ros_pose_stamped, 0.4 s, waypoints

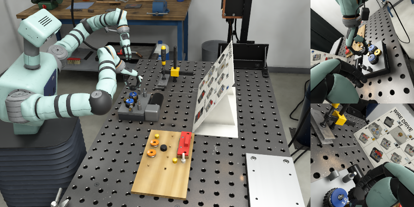R 506 51 124, 0 -1 -100, 99 13 0, 17, tips 13 24 104, 18 55 105, 4 53 105. L 467 249 193, 0 0 -100, -36 93 0, 35, tips 13 -16 104, 18 -63 105, 3 -63 105. Camera 640 -1134 814, -2 83 -55, 100 -1 -5
right_pose: {position: {x: 0.5056, y: 0.0511, z: 0.1241}, orientation: {x: 0.661, y: 0.751, z: -0.005, w: 0.003}}
right_gripper: {position: 0.0174}
right_thumb: {thumb_x: 0.0127, thumb_y: 0.0238, thumb_z: 0.1037}
right_index: {index_x: 0.0183, index_y: 0.0550, index_z: 0.1049}
right_middle: {middle_x: 0.0038, middle_y: 0.0527, middle_z: 0.1052}
left_pose: {position: {x: 0.4670, y: 0.2489, z: 0.1925}, orientation: {x: 0.185, y: -0.983, z: 0.002, w: 0.001}}
left_gripper: {position: 0.0347}
left_thumb: {thumb_x: 0.0129, thumb_y: -0.0158, thumb_z: 0.1044}
left_index: {index_x: 0.0177, index_y: -0.0628, index_z: 0.1051}
left_middle: {middle_x: 0.0035, middle_y: -0.0633, middle_z: 0.1052}

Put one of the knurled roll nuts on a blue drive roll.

right_pose: {position: {x: 0.5020, y: 0.0629, z: 0.1127}, orientation: {x: 0.654, y: 0.756, z: 0.000, w: 0.001}}
right_gripper: {position: 0.0026}
right_thumb: {thumb_x: 0.0148, thumb_y: 0.0337, thumb_z: 0.1017}
right_index: {index_x: 0.0170, index_y: 0.0481, index_z: 0.1029}
right_middle: {middle_x: 0.0038, middle_y: 0.0477, middle_z: 0.1032}
left_pose: {position: {x: 0.4674, y: 0.2484, z: 0.1925}, orientation: {x: 0.185, y: -0.983, z: 0.002, w: 0.001}}
left_gripper: {position: 0.0348}
left_thumb: {thumb_x: 0.0130, thumb_y: -0.0154, thumb_z: 0.1044}
left_index: {index_x: 0.0177, index_y: -0.0630, index_z: 0.1045}
